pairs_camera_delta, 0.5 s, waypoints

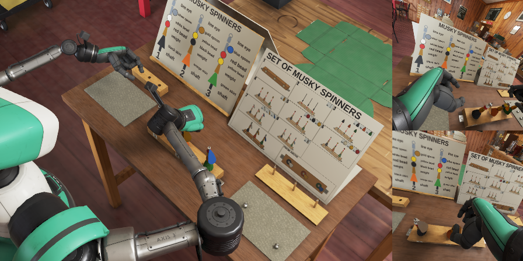R -37 -24 1298, -19 29 94, 87 -39 30, 9, tips 18 29 106, 18 64 108, 7 43 74, -10 40 66, -22 39 60. L -195 -187 1398, 67 73 8, -62 62 -47, 14, tips 15 -27 124, 15 -68 126, 6 -43 74, -10 -40 66, -21 -39 60. Base. Camera 1181, 1 -60 -80

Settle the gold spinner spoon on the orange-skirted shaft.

R: position x=+0 y=+18 z=+24 grip=+1 thumb thumb_x=+0 thumb_y=+0 thumb_z=+0 index index_x=+0 index_y=+0 index_z=+0 middle middle_x=+0 middle_y=+0 middle_z=+0 ring ring_x=+0 ring_y=+0 ring_z=+0 little little_x=+0 little_y=+0 little_z=+0 | L: position x=+0 y=+0 z=+0 grip=-1 thumb thumb_x=+0 thumb_y=+0 thumb_z=+0 index index_x=+0 index_y=+1 index_z=+0 middle middle_x=+0 middle_y=+0 middle_z=+0 ring ring_x=+0 ring_y=+0 ring_z=+0 little little_x=+0 little_y=+0 little_z=+0 | base forward=+0 left=+0 turn_left=+0.0
